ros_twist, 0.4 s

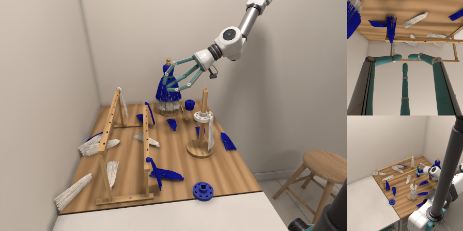R 493 -554 236, 79 -21 -58, 50 78 39, 21, tips 0 -17 199, 15 8 200, -14 8 200. Base. Camera 765 137 518, -34 -80 -49, -92 39 1

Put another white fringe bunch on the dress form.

twist: {linear: {x: 0.197, y: -0.147, z: 0.013}, angular: {x: 0.05, y: 0.12, z: -0.01}}
gripper: {position: 0.021}
thumb: {thumb_x: 0.000, thumb_y: 0.000, thumb_z: 0.000}
index: {index_x: 0.000, index_y: 0.000, index_z: 0.000}
middle: {middle_x: 0.000, middle_y: 0.000, middle_z: 0.000}
cmd_vel: {linear: {x: 0.000, y: 0.000}, angular: {z: 0.000}}
